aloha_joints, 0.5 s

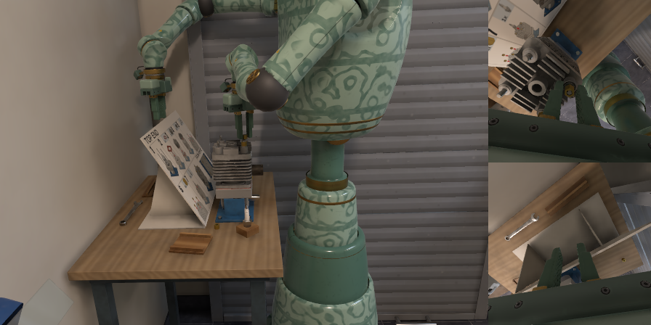R joints 98 40 -128 88 -101 68 -119, 478 -274 271, 0 0 -100, -58 -82 0, 24. L joints 45 2 -85 106 92 -130 -113, 237 -64 231, 1 0 -100, -97 -24 -1, 20. Torso joints 535. Base. Camera 461 979 485, -20 -93 -31, -97 22 -4
[0.780, 0.032, -1.481, 1.847, 1.599, -2.268, -1.976, 0.18, 1.718, 0.695, -2.227, 1.541, -1.761, 1.179, -2.073, 0.22, 0.535, 0.000, 0.000, 0.000]

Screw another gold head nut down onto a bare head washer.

[0.799, 0.034, -1.496, 1.845, 1.604, -2.244, -0.859, 0.18, 1.718, 0.695, -2.227, 1.541, -1.761, 1.179, -2.073, 0.22, 0.535, 0.000, 0.000, 0.000]
